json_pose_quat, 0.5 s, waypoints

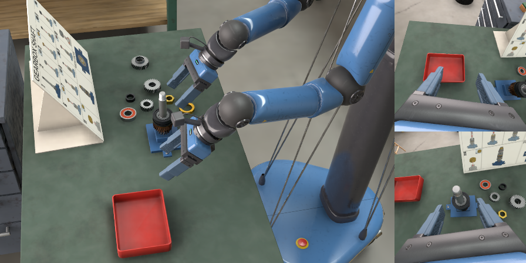R 543 55 163, 67 7 -74, 10 -100 0, 73. L 614 309 188, 66 -11 -74, -17 -99 0, 74. Base. Camera 740 1128 1155, -16 -67 -72, -98 21 3
{"right": {"position": [0.543, 0.055, 0.163], "rotation": [0.019, -0.932, -0.046, -0.358], "gripper": 0.073}, "left": {"position": [0.614, 0.309, 0.188], "rotation": [0.029, 0.930, -0.082, 0.358], "gripper": 0.074}, "base": [0.000, 0.000, 0.000]}

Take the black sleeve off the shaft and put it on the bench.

{"right": {"position": [0.580, 0.059, 0.100], "rotation": [0.017, -0.932, -0.042, -0.358]}}
